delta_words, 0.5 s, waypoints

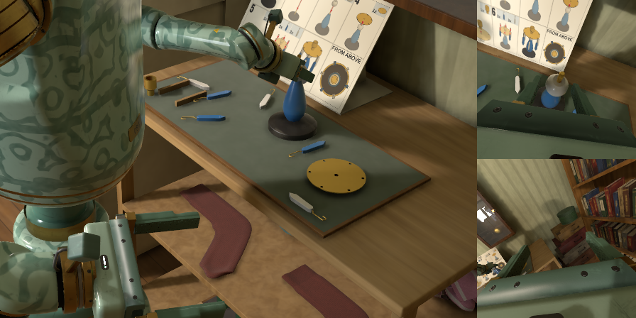R -18 572 635, 95 7 29, 27 25 -93, 110. L 159 773 1487, 54 57 62, 76 -1 -66, 60. Base. Camera 1656, 2 56 83, 100 -4 0

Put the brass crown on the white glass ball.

R right 0 L left 34 up 38 near 42 tipnear 1 B500500500
